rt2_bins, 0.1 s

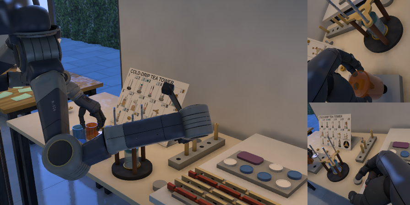R 384 -322 323, -44 63 -64, 82 57 0, 13, tips 15 27 124, 16 67 125, 6 43 74, -10 40 66, -21 39 59. L 275 236 138, 4 7 -100, -86 51 0, 47, tips 15 -13 124, 24 -74 126, 6 -75 125, -10 -42 56, -22 -42 51. Base. Camera 52 -1211 772, 31 89 -35, 94 -33 -2

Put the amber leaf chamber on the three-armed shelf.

0 127 127 128 128 128 128 220 128 128 128 128 128 128 128 128 128 128 128 128 128 128 128 127 128 129 128 128 128 169 128 128 128 128 128 128 128 128 128 128 128 128 128 128 128 130 130 128
